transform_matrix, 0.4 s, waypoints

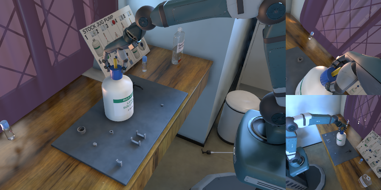R 638 47 236, 1 5 -100, 100 -2 0, 40, tips 10 19 124, 24 73 126, 6 74 125. Base. Camera 251 712 721, 30 -72 -63, -92 -38 0
matrix: 0.020 1.000 0.006 0.638 0.998 -0.020 0.053 0.047 0.053 0.005 -0.999 0.236; gripper: 0.040; thumb: 0.010 0.019 0.124; index: 0.024 0.073 0.126; middle: 0.006 0.074 0.125
base: 0.000 0.000 0.000

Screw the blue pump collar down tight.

matrix: 0.393 0.904 0.167 0.636 0.838 -0.427 0.339 0.044 0.378 0.007 -0.926 0.235; gripper: 0.025; thumb: 0.020 0.034 0.121; index: 0.022 0.065 0.124; middle: 0.006 0.064 0.122
